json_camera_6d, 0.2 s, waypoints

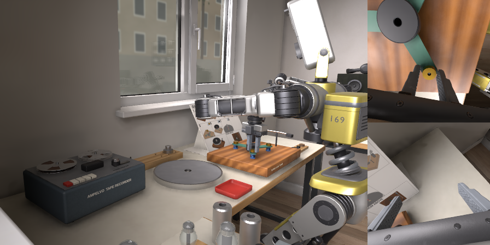R 501 -95 1696, -25 72 65, 90 -7 42, 110. L 323 123 1274, -1 98 19, 61 15 -78, 32. Base. Camera 1172, 1 -98 -19
{"right": {"position": [0.501, -0.095, 1.696], "rotation": [-0.347, -0.695, 0.630, 0.904, -0.069, 0.421], "gripper": 0.110}, "left": {"position": [0.323, 0.123, 1.274], "rotation": [0.795, -0.105, 0.598, 0.607, 0.155, -0.780], "gripper": 0.032}, "base": [0.000, 0.000, 0.000]}

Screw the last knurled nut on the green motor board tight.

{"right": {"position": [0.501, -0.095, 1.696], "rotation": [-0.346, -0.695, 0.630, 0.904, -0.069, 0.421], "gripper": 0.110}, "left": {"position": [0.324, 0.122, 1.274], "rotation": [0.409, -0.167, 0.897, 0.912, 0.086, -0.400], "gripper": 0.032}, "base": [0.000, 0.000, 0.000]}
